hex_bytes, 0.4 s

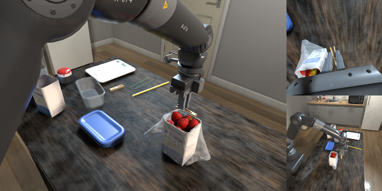R 135 378 485, 0 100 0, 66 0 75, 13. Camera 483, 1 57 82, 100 -2 0

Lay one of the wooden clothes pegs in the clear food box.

C827707F77FF7F29B9E53
